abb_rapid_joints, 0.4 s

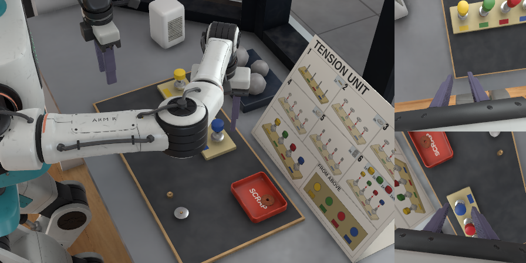R joints 89 15 -97 75 -88 82 -6, 520 -56 82, 0 1 -100, -91 41 1, 62. L joints 98 48 -98 136 -89 84 -84, 304 160 124, 0 0 -100, 14 -99 0, 42. Torso joints 290. Base. Camera 164 -927 1066, 22 64 -73, 95 -32 1
T_ROB_R: MoveAbsJ [89.2,15.5,-97.0,75.2,-88.5,82.5,-6.3], vmax, fine, tool0;
T_ROB_R: g_MoveTo 61.8;
T_ROB_L: MoveAbsJ [97.7,47.8,-98.4,136.0,-88.5,84.4,-84.0], vmax, fine, tool0;
T_ROB_L: g_MoveTo 42.0;
Set_torso [290.0];
Set_base [0.0,0.0,0.0];

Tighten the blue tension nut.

T_ROB_R: MoveAbsJ [90.5,15.4,-98.2,75.1,-86.8,82.1,-58.3], vmax, fine, tool0;
T_ROB_R: g_MoveTo 25.8;
T_ROB_L: MoveAbsJ [98.4,47.8,-97.8,136.0,-87.5,84.9,-84.1], vmax, fine, tool0;
Set_torso [284.7];
